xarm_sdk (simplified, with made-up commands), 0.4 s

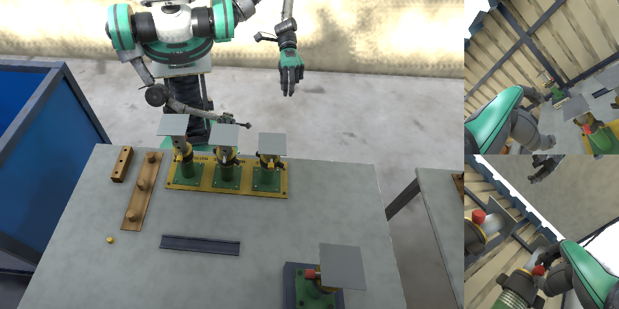R 518 152 196, 96 -27 1, 3 15 99, 13, tips 15 32 124, 24 61 125, 5 58 125, -10 42 56, -22 42 51. L 487 366 393, 48 -5 -88, -87 9 -48, 66, tips 15 -6 124, 24 -87 125, 6 -88 125, -10 -40 66, -21 -39 60. Base. Camera 1219 67 1074, -58 8 -81, 16 99 -1
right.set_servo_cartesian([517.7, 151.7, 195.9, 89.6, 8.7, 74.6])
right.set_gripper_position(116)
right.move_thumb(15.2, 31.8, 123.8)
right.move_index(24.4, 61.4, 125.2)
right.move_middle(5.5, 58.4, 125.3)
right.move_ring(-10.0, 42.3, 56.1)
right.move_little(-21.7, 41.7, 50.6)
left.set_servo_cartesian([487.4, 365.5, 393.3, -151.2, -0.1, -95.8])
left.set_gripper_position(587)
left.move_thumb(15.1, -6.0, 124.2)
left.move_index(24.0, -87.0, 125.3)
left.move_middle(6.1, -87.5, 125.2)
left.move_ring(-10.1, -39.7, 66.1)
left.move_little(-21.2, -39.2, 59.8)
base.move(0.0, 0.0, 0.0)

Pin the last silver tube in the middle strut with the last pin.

right.set_servo_cartesian([521.5, 150.3, 195.4, 89.8, 8.7, 74.5])
right.set_gripper_position(127)
right.move_thumb(15.2, 30.6, 123.8)
right.move_index(24.2, 62.6, 125.2)
right.move_middle(5.5, 59.6, 125.4)
right.move_ring(-9.9, 42.3, 56.0)
right.move_little(-21.4, 41.7, 50.6)
left.set_servo_cartesian([488.2, 365.5, 392.8, -151.3, -0.1, -95.8])
left.set_gripper_position(588)
left.move_index(24.0, -87.2, 125.3)
left.move_middle(6.1, -87.7, 125.2)
left.move_ring(-10.2, -40.1, 66.8)
left.move_little(-20.9, -39.3, 59.5)
